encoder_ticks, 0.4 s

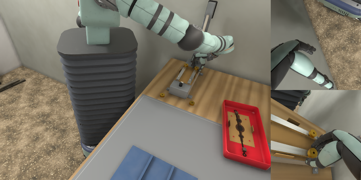R joints 60 35 -66 56 135 -83 -70, 497 -137 838, 0 1 -100, -38 93 1, 28, tips 13 19 104, 20 60 106, 5 60 105. L joints -29 10 0 51 0 -31 0, -102 383 500, -68 30 -67, -70 -1 71, 81, tips 13 10 103, 18 -89 104, 3 -89 105. Torso joints 310. Base. Camera -2 -906 1366, 15 75 -64, 98 -17 3
2732,2442,1293,2682,3587,1100,1256,28,13,19,104,20,60,106,5,60,105,1723,2160,2051,2630,2048,1700,2046,81,13,10,103,18,-89,104,3,-89,105,310,0,0,2048

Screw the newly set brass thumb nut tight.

2798,2309,1293,2450,3662,817,1070,28,13,19,105,20,60,106,5,59,105,1722,2159,2052,2631,2047,1700,2046,81,13,10,103,18,-89,104,3,-89,105,310,0,0,2048
